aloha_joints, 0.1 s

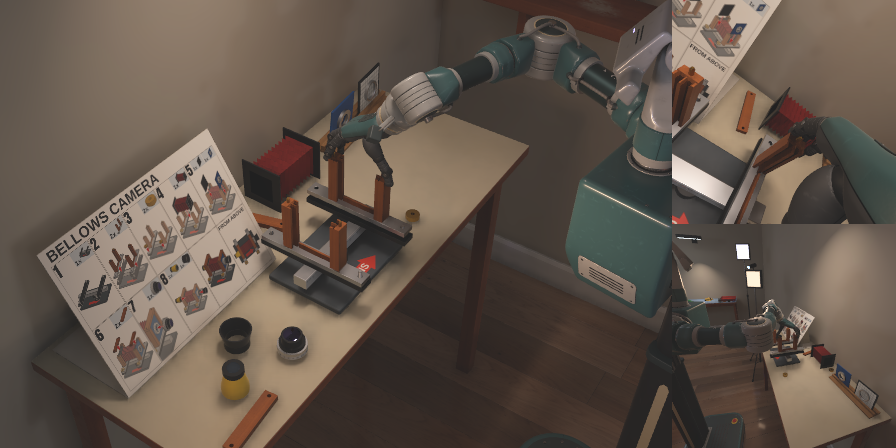R joints 94 15 -88 98 -123 82 -103, 558 112 197, 1 2 -100, 99 13 1, 96, tips 16 -23 118, 21 115 119, 4 115 121, -13 107 122, -28 105 102. Torso joints 655. Base. Camera -349 1142 1293, 51 -54 -67, -73 -68 0
[1.637, 0.263, -1.540, 1.710, -2.140, 1.438, -1.789, 1.00, 0.016, -0.023, 0.118, 0.021, 0.115, 0.119, 0.004, 0.115, 0.121, -0.013, 0.107, 0.122, -0.028, 0.105, 0.102, 0.655, 0.000, 0.000, 0.000]

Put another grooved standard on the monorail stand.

[1.629, 0.264, -1.546, 1.712, -2.149, 1.433, -1.785, 1.00, 0.014, -0.008, 0.122, 0.020, 0.094, 0.126, 0.005, 0.104, 0.123, -0.013, 0.107, 0.122, -0.028, 0.105, 0.102, 0.655, 0.000, 0.000, 0.000]
